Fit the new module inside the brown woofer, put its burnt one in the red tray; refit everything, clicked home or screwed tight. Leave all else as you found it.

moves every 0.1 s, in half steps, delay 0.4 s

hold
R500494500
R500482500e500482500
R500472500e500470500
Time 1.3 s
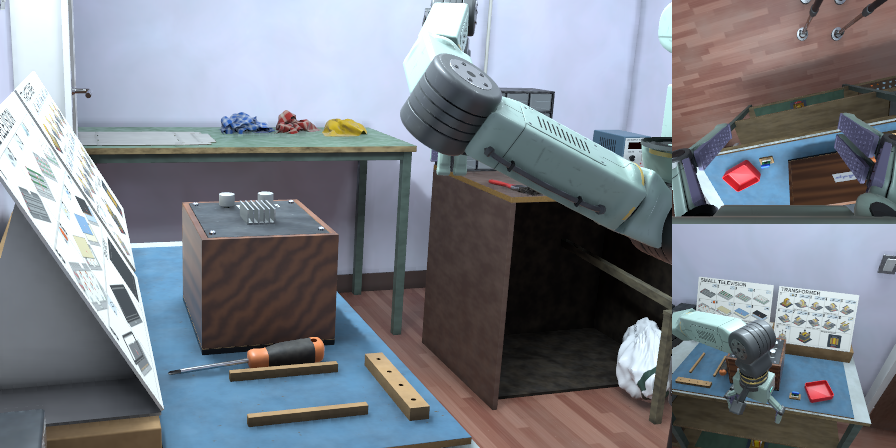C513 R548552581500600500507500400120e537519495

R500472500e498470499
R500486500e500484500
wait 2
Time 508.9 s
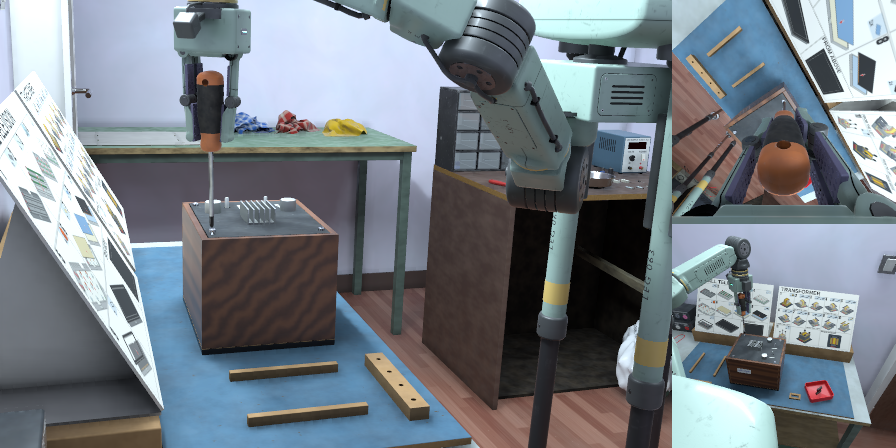C513 R464530512500600500400500509029e547502499

R500502500500604500500
R500502500500612500500
R501502498502614501500
R499502497503614499500
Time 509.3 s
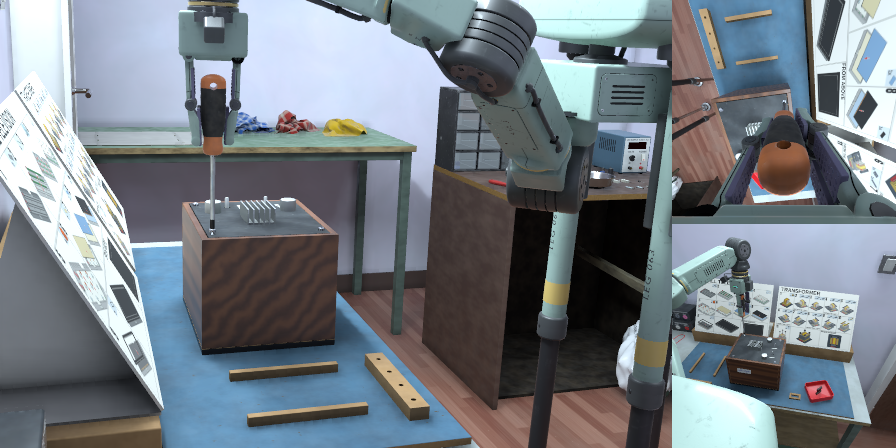C513 R464531512500600500400500499029e547503499

R498502499501610498500
R500502500500610500500
R500502500500610500500
R501502498502612501500e496510495
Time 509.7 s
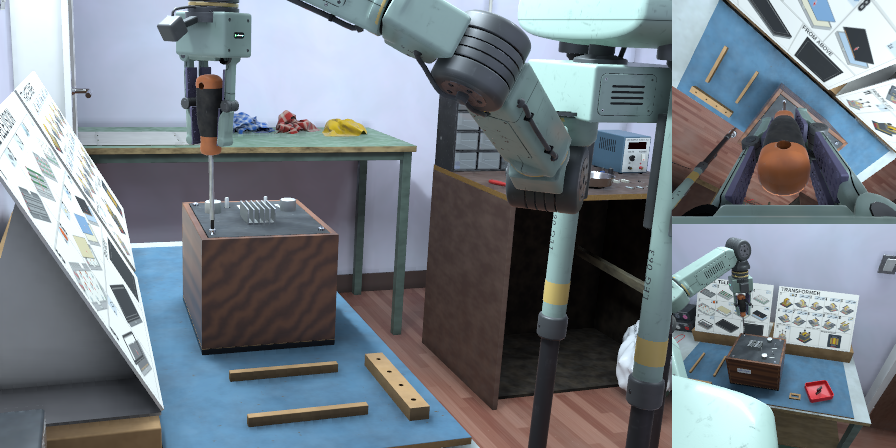C513 R464531512500600500431500572029e545508497

R498502499501612498500
R500502500500612500500e498500499
R500502500500612500500e500496500
R500502500500608500500e503498499
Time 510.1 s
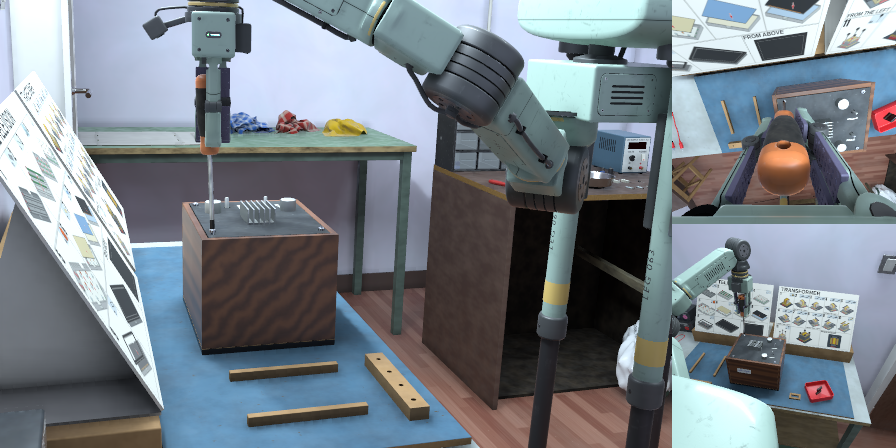C513 R464531512500600500494500600029e543511496

R498502499500610500500e500500500
R498502499501612498500e496500503
R498502499500612500500e497500501
R499502502500610500500e500500500
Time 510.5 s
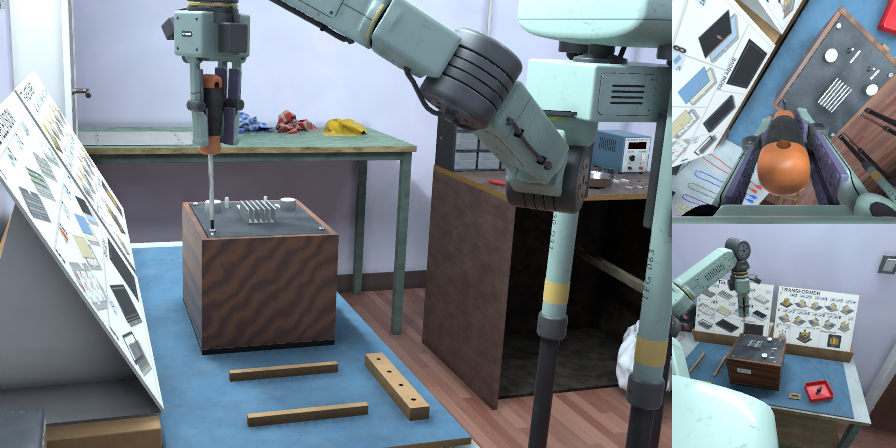C513 R464531511500600500576500565029e543511496

R499502502500612500500e500500500
R499502502500612500500e500500500
R500502500500610500500e500500500
R500502500500610500500e500500500
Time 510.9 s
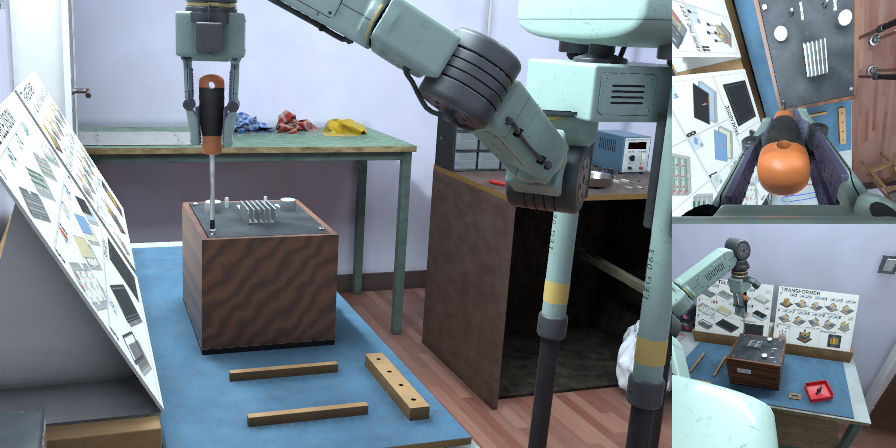C513 R463531511500600501599500489029e542511496

R500502500500610500500e500500500
R499502502500602500500
R499502502500566500500e500500500
R500502500500524500500
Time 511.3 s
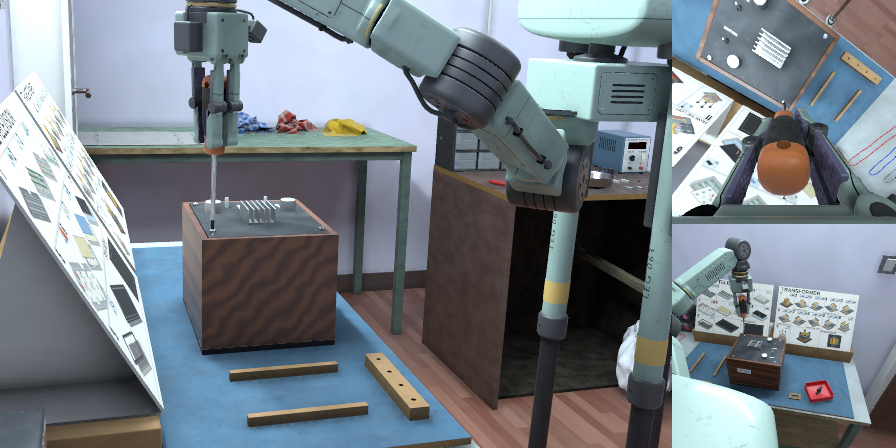C513 R463531512500600500559500419029e542511496

hold
hold
R498496499500490500500
R500490500500474500500
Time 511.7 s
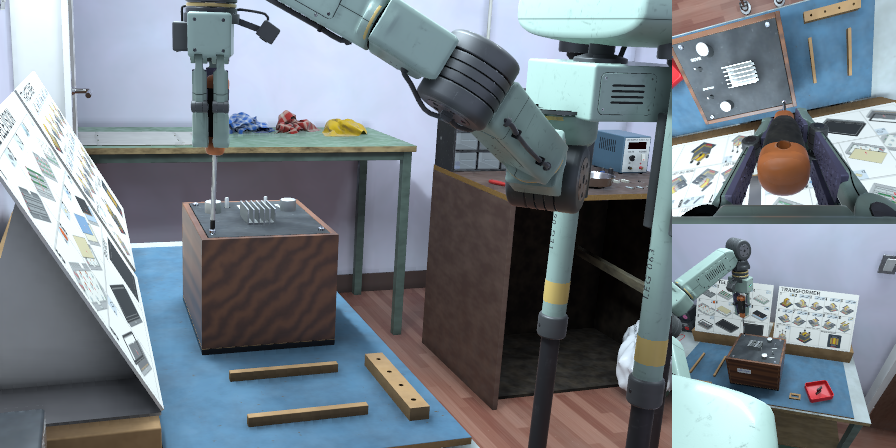C513 R463531512500600500504500400029e542511496

R500490500499442502500
R500496500497412501500
R500500500500396500500
R500498500500394500500
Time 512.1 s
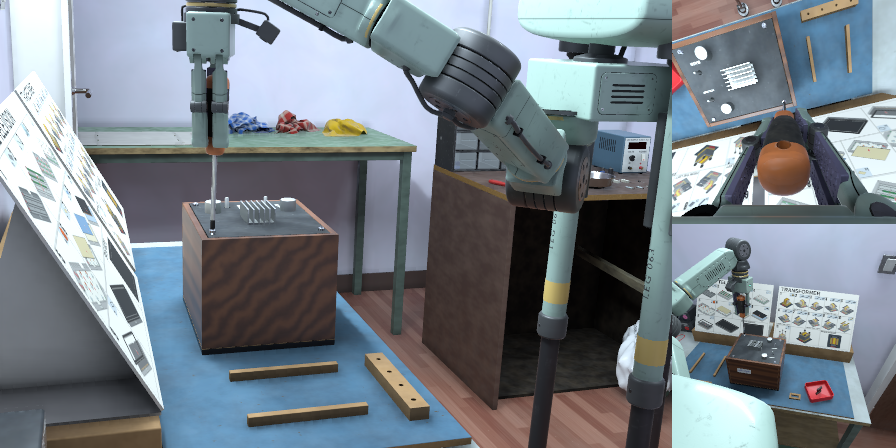C513 R463531512501600501509500400029e542510496

R501498498500396500500
R501498498500396500500
R500500500500394500500e512476511
R500500500500394500500
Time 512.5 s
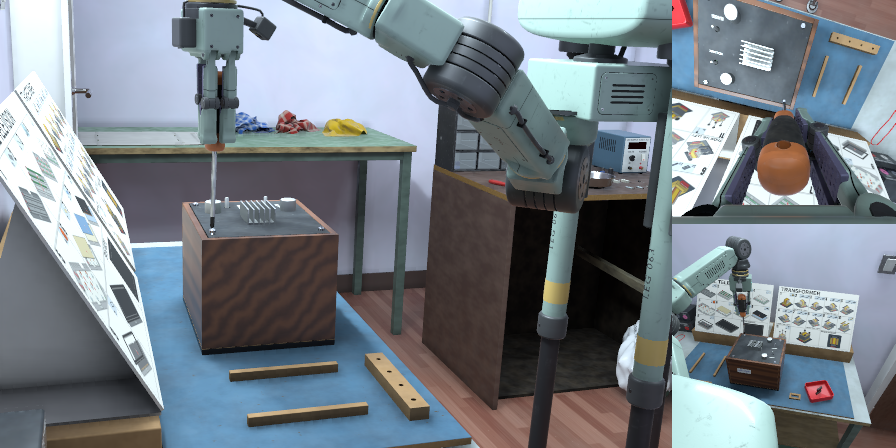C513 R463530512500600500559500420029e544507497

R500498500500394500500e505492503
R501498498500394500500
R501502498500394500500e501502498
R502500501499392502500e502504496
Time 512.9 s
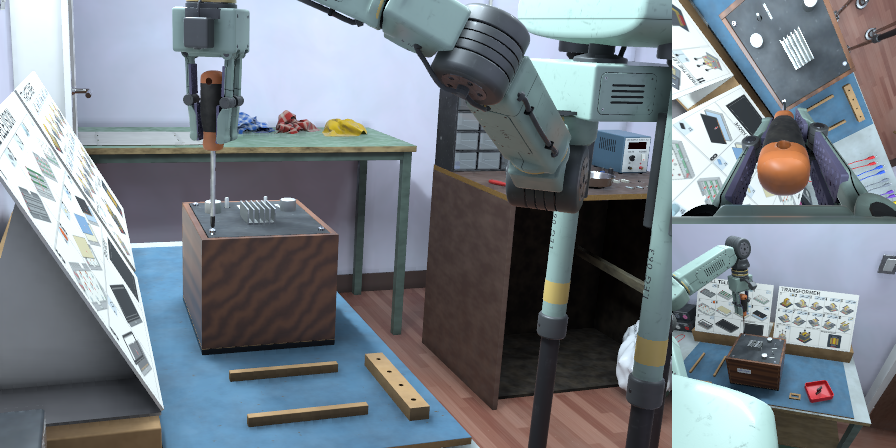C513 R463530512500600500600500493029e546502500

R502500501500394500500
R502498501500396500500e498502499
R500498500500394500500
R500502500500396500500e500500500
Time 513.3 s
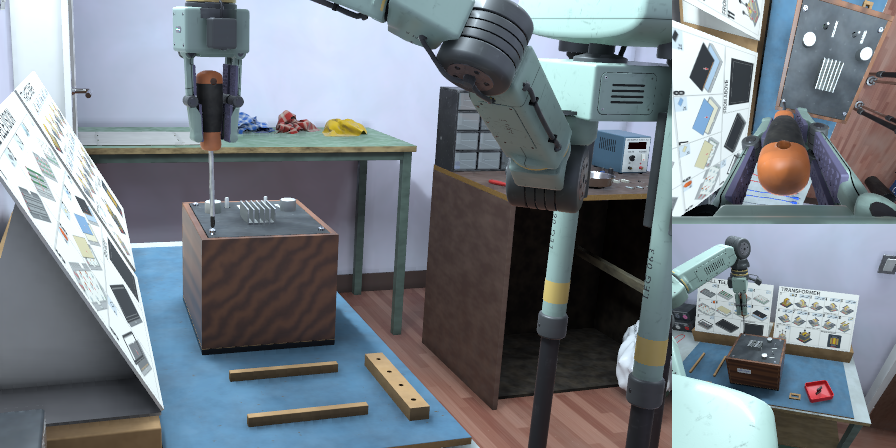C513 R464530511500600500575500566029e547502499

R500498500500394500500e500500500
R500500500500394500500
R500500500500396500500e501502498
R502500501500396500500
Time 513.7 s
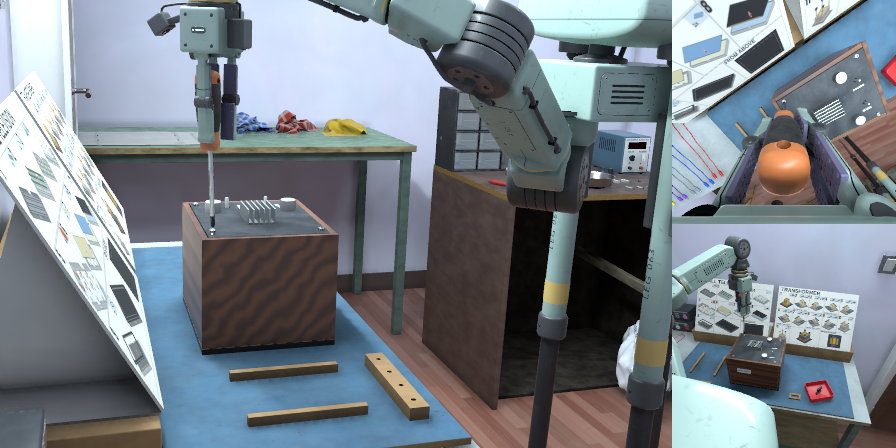C513 R464530511500600500508500600029e547501499

R499500502500396500500e496504498
R499498502500394500500
R499500502500394500500e498504499
R500500500500396500500e496504498
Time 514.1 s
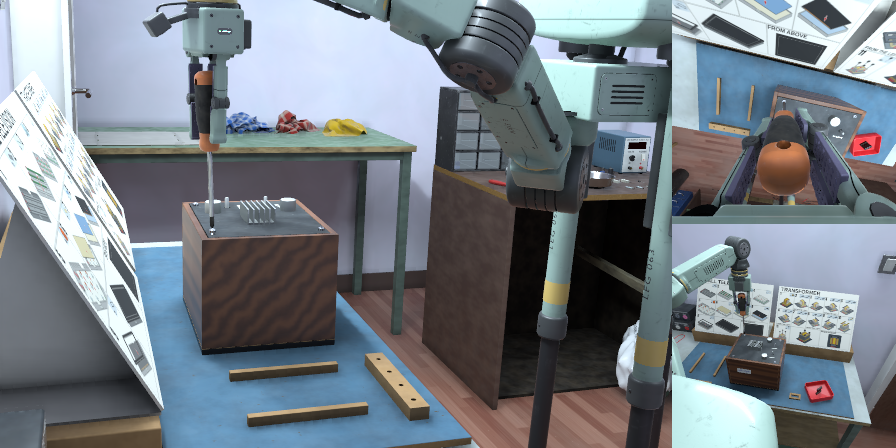C513 R464530512500600500436500576029e547501499

R500506500500420500500
R500510500500456500500
R500506500500520500500
R500504500500578500500
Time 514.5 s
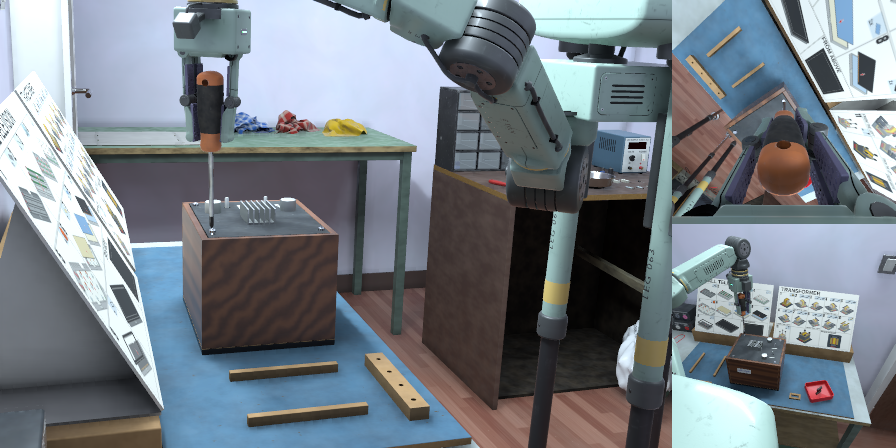C513 R464530512500600500402500519029e547501499

R500502500500608500500
R500502500500614500500
R501502498502612501500
R501502498502610501500
